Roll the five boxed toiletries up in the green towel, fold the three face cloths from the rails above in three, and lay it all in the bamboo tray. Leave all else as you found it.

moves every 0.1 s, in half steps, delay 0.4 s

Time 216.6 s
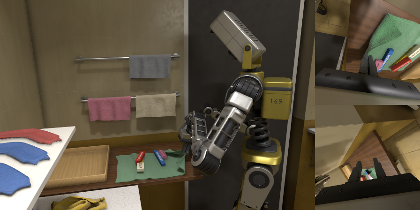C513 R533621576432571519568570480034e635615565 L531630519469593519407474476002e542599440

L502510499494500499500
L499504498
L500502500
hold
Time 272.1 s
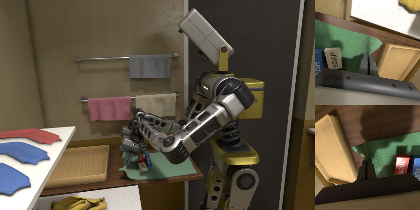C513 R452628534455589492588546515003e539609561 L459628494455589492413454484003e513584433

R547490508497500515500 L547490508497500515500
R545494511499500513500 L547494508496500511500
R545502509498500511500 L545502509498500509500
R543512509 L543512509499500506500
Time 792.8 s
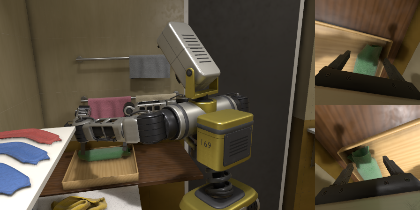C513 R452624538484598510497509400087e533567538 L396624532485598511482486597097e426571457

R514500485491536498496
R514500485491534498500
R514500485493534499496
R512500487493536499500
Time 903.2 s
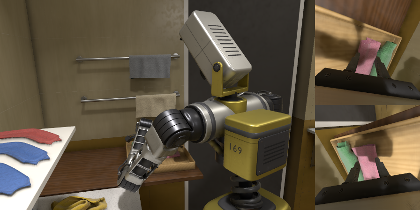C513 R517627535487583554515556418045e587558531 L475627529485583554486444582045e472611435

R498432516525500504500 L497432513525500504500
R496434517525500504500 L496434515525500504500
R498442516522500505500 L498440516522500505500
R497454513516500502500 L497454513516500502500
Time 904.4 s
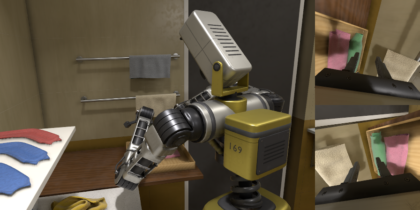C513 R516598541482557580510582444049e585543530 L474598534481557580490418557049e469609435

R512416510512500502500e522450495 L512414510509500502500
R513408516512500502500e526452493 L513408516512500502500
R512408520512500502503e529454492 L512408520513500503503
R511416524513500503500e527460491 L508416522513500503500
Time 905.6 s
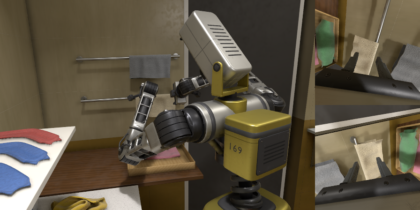C513 R520559551481539590507592462052e597526528 L479559544479539590493408538052e470595454

R492508545 L492506545
R491510547e500506503 L492510545
R492512542 L493512541
R495512532 L495510532
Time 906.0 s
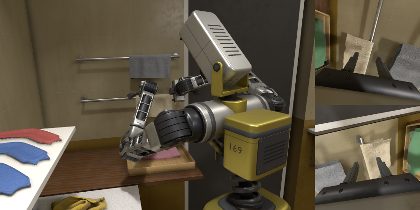C513 R519557559480534592506594466052e598526528 L477558551479535591494406534052e471593456

R497512523 L495510522
R498506512 L498506512
hold
L500500500
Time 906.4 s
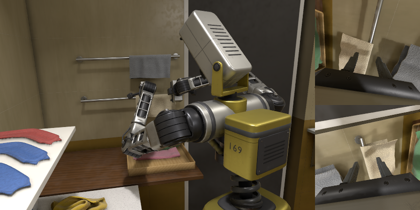C513 R518560569480535592506594466052e599528529 L476560561479535591494406534052e473589460

hold
hold
R498500506 L498502506
R497502513 L497504513
R495506519501500498500 L498504519
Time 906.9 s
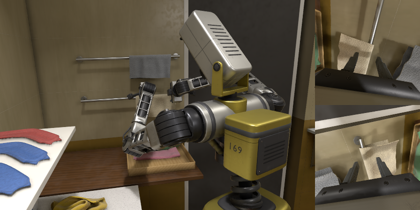C513 R517561570480535592506594466052e599529529 L476561563479534591494406534052e474589460

R495506522 L497504523
R496506525 L494506526503500500500
R496506527500500500497 L494508526503500500497
R496506527 L494508526
R494506526 L497506526
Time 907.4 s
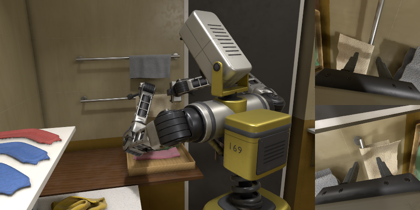C513 R517561573481534592506594466052e598530529 L475561566479534591494406534052e475588461

R496508525 L497508526
R496510525 L496508525
R497508523 L495508522
R495504519502500501495 L497506520500500500495
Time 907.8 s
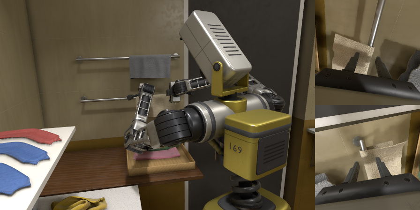C513 R516562578481534592507594466049e598531530 L474563571479533592494406533049e476587463

R496502517e494498498 L496502517
R498502516500500500491 L496500515500500500496
R497500513 L497500513
R497498510500500500489 L498498512
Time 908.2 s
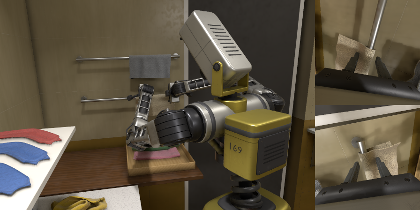C513 R515564584481534592506594467049e596534530 L473565577479533592494406533047e478584465

R498498506
R500498503 L500498503500500500497
R500496503 L499498502
L499496502
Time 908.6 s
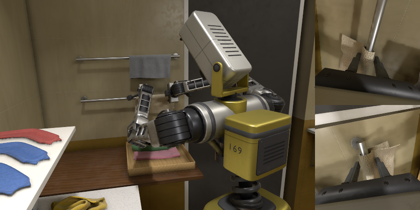C513 R514565587481534592506594467040e596533530 L472565580479533592494406533040e478582467

hold
hold
hold
R500498500500500500497
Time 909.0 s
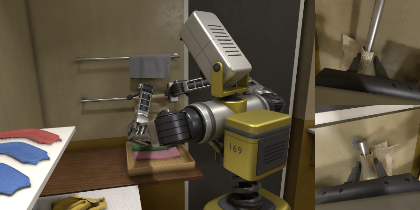C513 R514564588481534592506594467038e595533530 L472564581479533592494406533037e479581467

L500496500
hold
hold
hold
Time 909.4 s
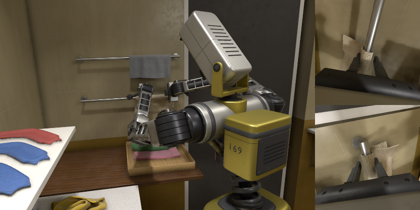C513 R514564588481534592506594467038e595533530 L472564581479534592494406533037e479581467

hold
hold
hold
hold
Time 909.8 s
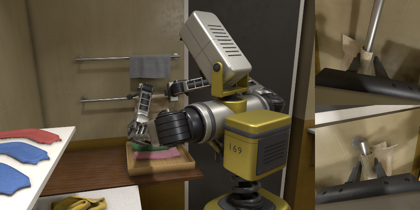C513 R514564588481534592506594467035e595533530 L472564581479534592494406533037e479581467

R500496497 L501496498
R501494496 L501494496
R502494491 L502494491
R502492488 L503492487
R503492487 L503492487
R503492487 L503492487
R503492487 L503492487
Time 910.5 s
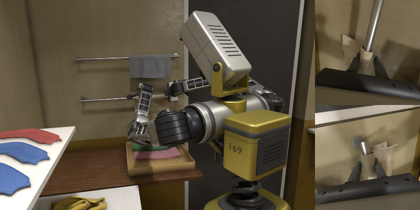C513 R514564588481534592506594467036e596533530 L472564580479534592494406533038e478581467

R503492487 L503492487
R503492487 L503492487
R503492487 L503492487
R503492487 L503492487
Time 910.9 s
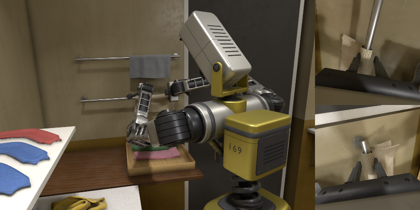C513 R515563585481534592506594467036e596532530 L473563578479534592494406533038e477582466

R503492487 L503492487
R502492488 L503492490
R502492491 L502494491
R502494494 L502494494
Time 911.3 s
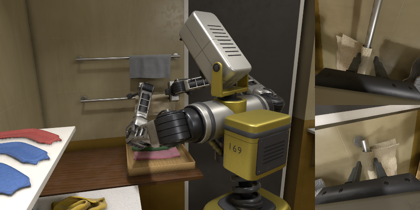C513 R515562583481534592506594466036e597532530 L473562576479534592494406533038e477583465

hold
hold
hold
hold
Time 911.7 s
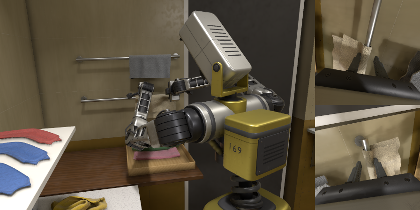C513 R515561581481534592506594466036e597531530 L473561573479534592494406533038e476584465

hold
hold
hold
hold
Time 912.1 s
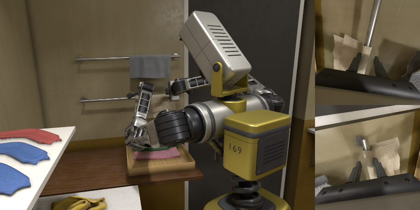C513 R515561581481534592506594466036e597531530 L473561573479534592494406534038e476584465

hold
hold
hold
hold
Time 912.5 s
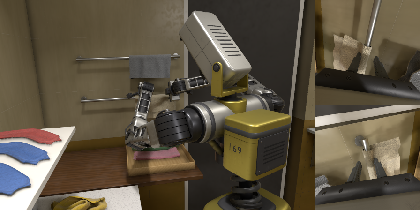C513 R515561581481534592506594466036e597531530 L473561573479534592494406534038e476584465

R501496498502500501497 L501496498500500500497
hold
L501494498503500500497
R501494498501500498497
L501492498502500501497
R501494498502500501497 L501492498502500501500
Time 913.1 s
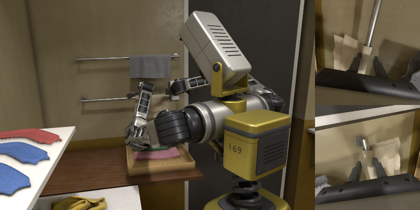C513 R515561581481534592506594466034e597531530 L473562573479535591494406534036e476584465

hold
L501492498
hold
hold
